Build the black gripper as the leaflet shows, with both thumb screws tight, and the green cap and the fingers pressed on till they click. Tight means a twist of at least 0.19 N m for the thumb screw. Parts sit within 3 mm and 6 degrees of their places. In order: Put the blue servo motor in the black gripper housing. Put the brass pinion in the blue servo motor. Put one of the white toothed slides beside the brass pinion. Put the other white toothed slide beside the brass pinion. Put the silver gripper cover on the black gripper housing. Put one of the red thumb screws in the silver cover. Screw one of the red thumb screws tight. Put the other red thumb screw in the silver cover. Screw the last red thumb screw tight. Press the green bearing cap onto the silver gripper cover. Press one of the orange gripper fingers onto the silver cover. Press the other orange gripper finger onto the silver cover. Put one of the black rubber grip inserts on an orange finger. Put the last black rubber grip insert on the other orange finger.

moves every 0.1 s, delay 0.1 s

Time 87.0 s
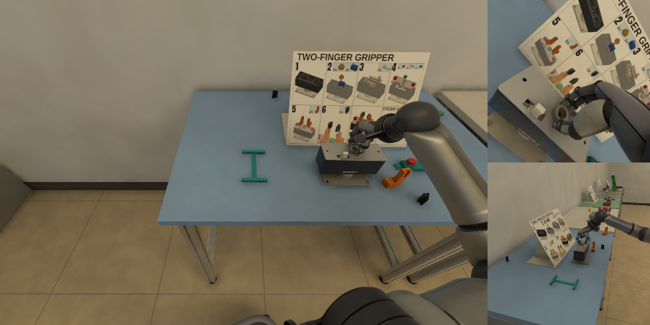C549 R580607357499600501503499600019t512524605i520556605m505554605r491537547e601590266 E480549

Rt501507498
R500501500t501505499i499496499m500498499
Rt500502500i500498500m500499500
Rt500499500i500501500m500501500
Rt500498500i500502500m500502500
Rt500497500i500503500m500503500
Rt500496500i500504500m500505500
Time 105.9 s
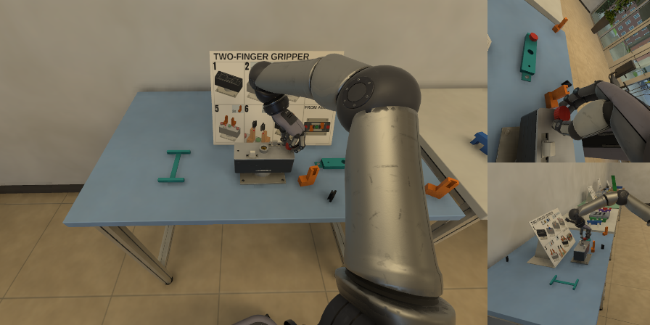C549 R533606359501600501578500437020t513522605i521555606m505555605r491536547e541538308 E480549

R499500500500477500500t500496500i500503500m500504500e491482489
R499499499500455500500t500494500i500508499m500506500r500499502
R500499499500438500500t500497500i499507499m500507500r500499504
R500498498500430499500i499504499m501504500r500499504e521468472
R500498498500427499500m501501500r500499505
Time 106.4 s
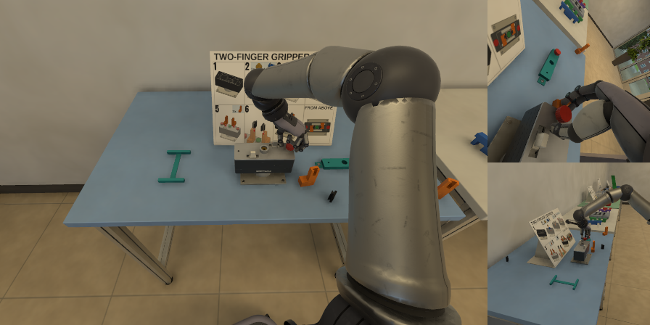C549 R534606359500600501598500478032t513517605i520562605m505562605r491535550e540531304 E480549

R499499498500426499500i500499500r500499504e545481471
R498499498499426500500i500499500m500499500r500499504
R498499498499426500500i500499500e561498471
R498499499500426500500
R498499498500426500500e567516471
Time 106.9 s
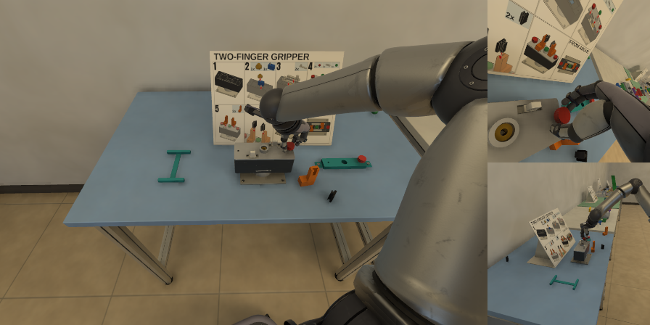C549 R534606359500600500563500577032t513517605i520562605m505562605r491534555e561524290 E480549

R498499498501428500500
R498499498501430500500
R498500499501434499500e554540483
R498499500501438499500e552557491
R498499501501440500500e548575500
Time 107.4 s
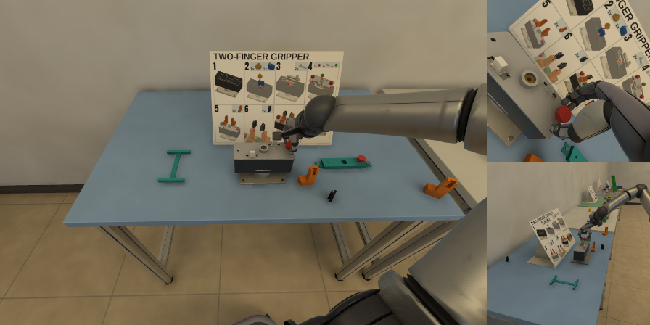C549 R533606359500600499475501597032t513517605i520562605m505562605r491534555e584536282 E480549

R499500501501439500500e536578507
R501500500501437500500
R502500499501434500500
R501499499501431500500
R499498499500428501500
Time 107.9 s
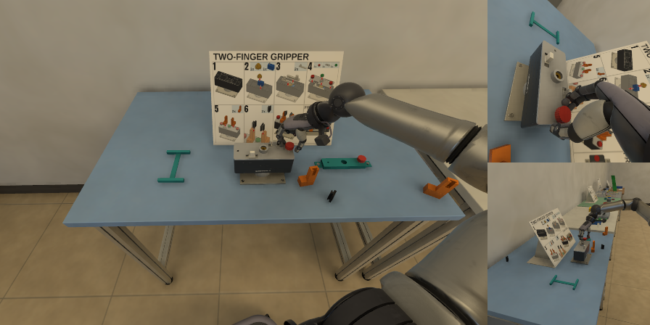C549 R534606359502600499416502554032t513517605i520562605m505562605r491534555e592556284 E480549

R497498500500426502500
R496498500500425502500
R496498500500425502500
R496499500500425501500
R497499499500427501500t500503500i500498500m500498500
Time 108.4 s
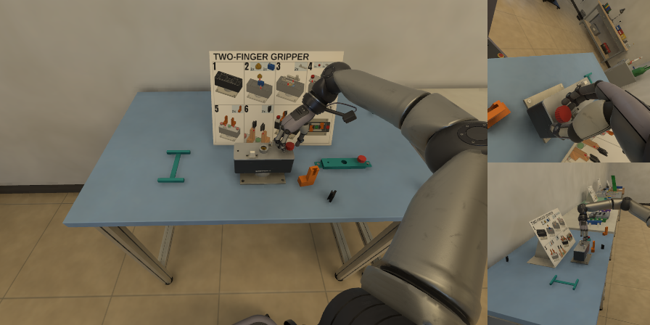C549 R534606359501600501409502458032t513517605i520562605m505562605r491534555e577553300 E480549

R498499499499444501500t500506500i500496500m500495500
R499499498499466500500i500496500
R500499498t500505500i500496500m500495500
Rt500500499i500496500m500495500
Ri500496500
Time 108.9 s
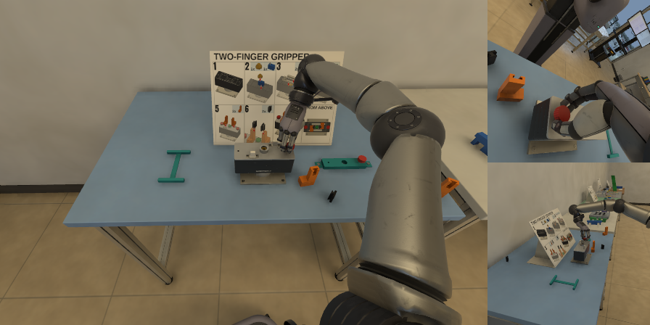C549 R533606359500600500449500414022t512522605i520556605m505556605r491534555e561554310 E480549

R499499499500502500500i500496500m500500501
R500499499501519500500t500503500i500500499m500499500e517500493
R500499499501541500500t501508499i500499499m500498499r500500499
R500499499501560500500t501509498i500498499m500496498r500500497
R500498499500570501500t502508498i499496499
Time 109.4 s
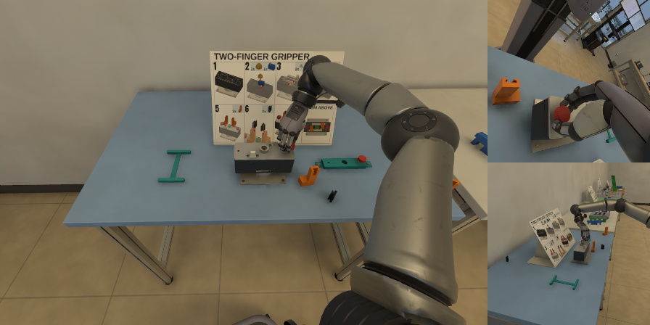C549 R534606359501600501430501429020t512523604i520556605m505555605r491534555e565554308 E480549

R499498498500573501500t502508498m500495498e558503457
R499498498500574501500t502509498i499495499r500500498
R499498498500574502500i499494499m500494498r500500498
R498499498501573502500r500500498
R498499498502570502500r500500498
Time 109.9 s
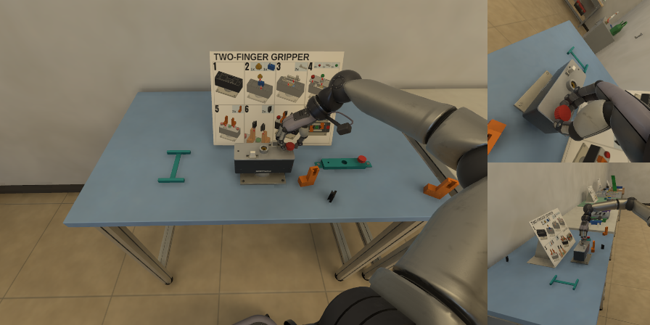C549 R534606359502600499404502529018t512524604i520556605m506555605r491534551e589555289 E480549

R497498499502566502500t503508498r500501498e518499473
R497498499502563502500e508490482
R497499499501562502500e501488491
R498499499501562501500t503509498r500501498e495490502
R498498499501566500500e489491512
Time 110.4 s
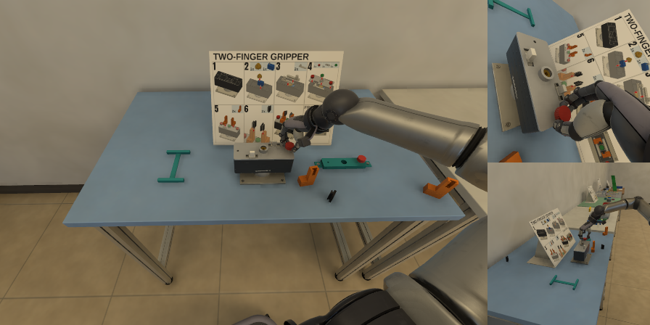C549 R533606359501600499453501588018t511524604i520555605m506554605r491535549e592553282 E480549

R498498499502570500500e477482522
R498498500502573499500
R498498500503574499500
R498498500502574499500
R498498500502575499500
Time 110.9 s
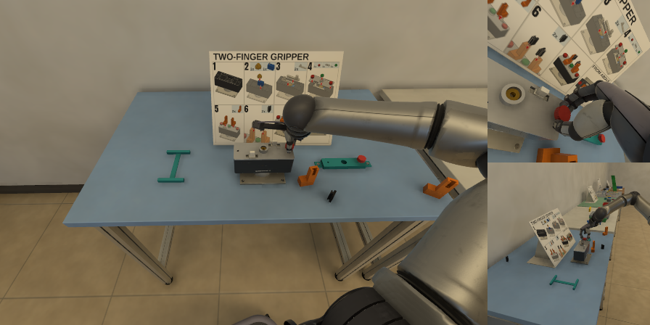C549 R534606359499600499544501590019t512523604i520555605m506554605r491536547e583544290 E480549

R498498500501575499500
R498498500501575499500t504510498m499495498r500501500
R498498500501575499500e447503528
R498499499500574499500e448506524
R498499499499574499500e445504520
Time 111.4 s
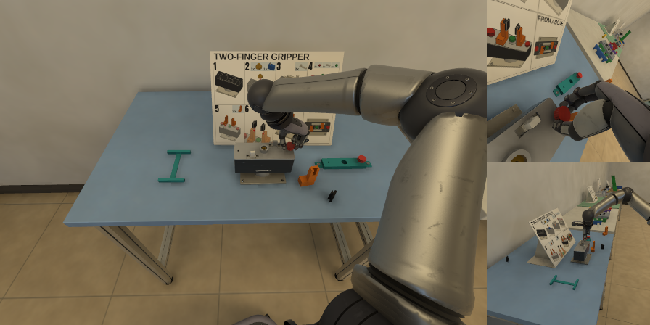C549 R534606359499600501600501510019t512523604i520554605m505554605r491536547e560536302 E480549

R498499499499572499500e444503515
R498498500500554499500
R498498500501532499500
hold
R499498500
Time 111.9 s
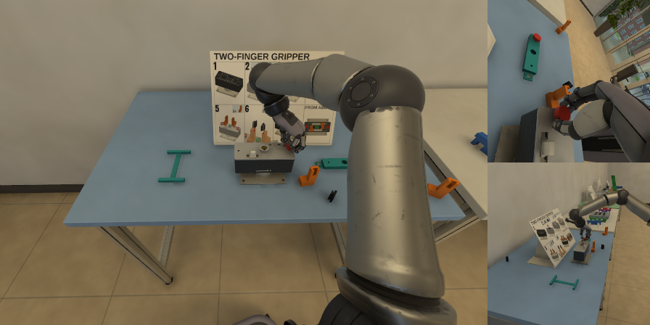C549 R534606359500600500579500439018t513523604i520555605m505554605r491537547e543538308 E480549

Rt503508498i499496499m500497499
Rt502507498
Rt502506498i499497499m500498499
Rt501502500i500498500m500499500e495497499
Rt500499500i501500500m500500499
Rt500498500i500502500m500502500e492495498
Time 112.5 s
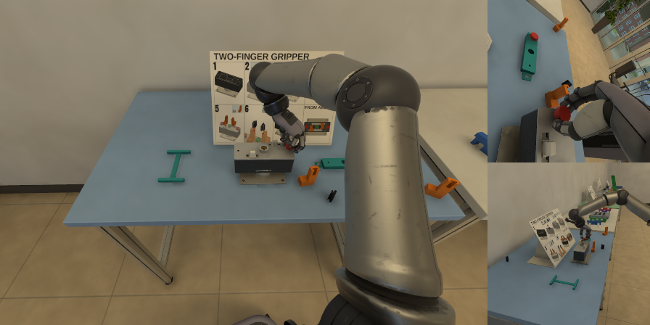C549 R534606359500600501578500437020t512523604i520556606m505555606r491537547e541538308 E480549

R499499499500497500500t500497500i500503500m500503500
R499499499500479500500t500496500i500504500m500504500e489483490
R499499499500458500500t500496500m500505500r500498503
R500498498500440499500r500499504
R500498498500430499500i500501500m501502500r500499504e518467472
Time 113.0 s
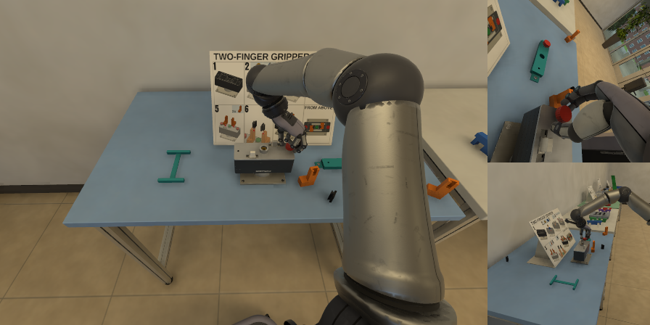C549 R534606359500600501591500458029t512519604i520560606m505560605r491536548e539534305 E480549

R500498498500427499500r500499505
R499499498500426499500e541478470
R499499498500426500500r500499504e552487471
R498499498500426500500
R498499498500426500500e564504471
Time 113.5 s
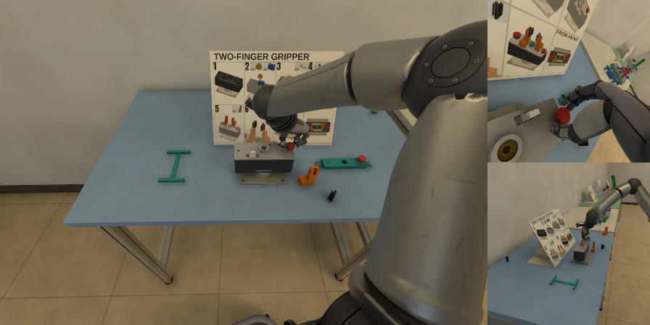C549 R534606359500600500579500562031t512518604i520561606m506561605r491534555e555523292 E480549

R497499498500426499500
R497499498500428499500e565522475
R498499499500431499500
R498500499501435500500e555538484
R499499500501439500500e554553490
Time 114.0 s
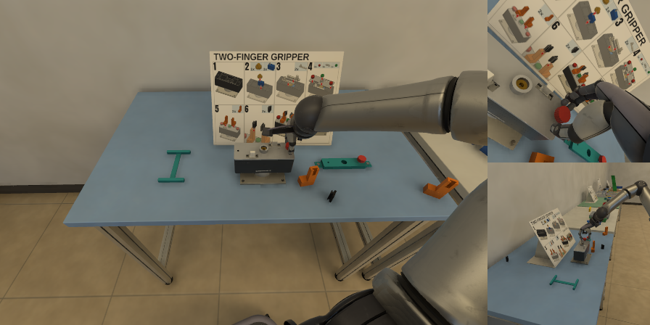C549 R533606359500600499494501600031t512518604i520561606m506561605r491534556e578530283 E480549

R498499501501441500500e553575498
R499499501501440500500e543583505
R500500500500437500500
R502500499500434500500
R501499499501432500500
